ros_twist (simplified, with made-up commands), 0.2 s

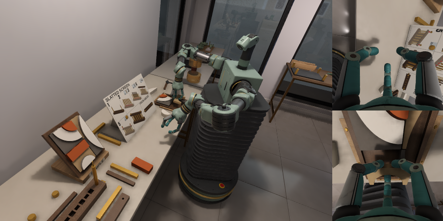R 402 -138 70, -2 0 -100, -78 -63 1, 26, tips 0 -18 146, 16 9 145, -23 13 147. L 460 298 114, 57 11 -82, 73 39 56, 47, tips 0 31 146, 27 -16 146, -27 -16 146. Base. Camera 494 1145 827, -2 -82 -57, -99 -5 11

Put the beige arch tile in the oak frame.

right_twist: {linear: {x: -0.032, y: 0.069, z: -0.055}, angular: {x: 0.01, y: 0.01, z: 0.05}}
right_gripper: {position: 0.011}
right_thumb: {thumb_x: 0.000, thumb_y: 0.000, thumb_z: 0.000}
right_index: {index_x: -0.005, index_y: -0.013, index_z: -0.005}
right_middle: {middle_x: -0.001, middle_y: 0.008, middle_z: 0.000}
left_twist: {linear: {x: 0.000, y: 0.002, z: -0.001}, angular: {x: 0.00, y: 0.00, z: 0.00}}
left_gripper: {position: 0.047}
left_thumb: {thumb_x: 0.000, thumb_y: 0.000, thumb_z: 0.000}
left_index: {index_x: 0.000, index_y: 0.000, index_z: 0.000}
left_middle: {middle_x: 0.000, middle_y: 0.000, middle_z: 0.000}
cmd_vel: {linear: {x: 0.000, y: 0.000}, angular: {z: 0.00}}
